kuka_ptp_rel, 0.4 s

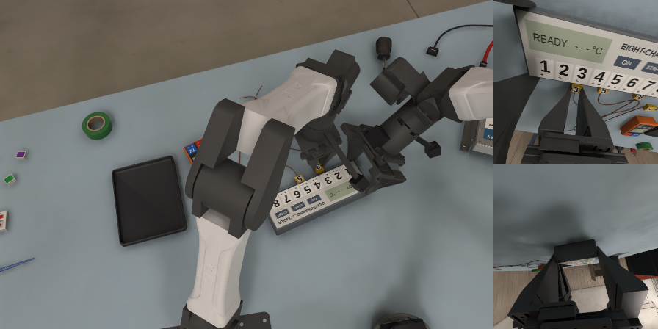R joints 35 15 116 29 49 -62, 313 -18 874, -18 69 -71, -97 -26 -1, 70. L joints 39 25 95 53 99 53, 350 59 874, 19 5 -98, -26 97 0, 15. Camera -81 196 1670, 50 0 -87, -14 -99 -8

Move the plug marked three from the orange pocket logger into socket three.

R: GRIP(59.6)
L: PTP_REL {A1 0.67, A2 -1.49, A3 2.09, A4 -1.40, A5 0.47, A6 1.13}
L: GRIP(4.8)
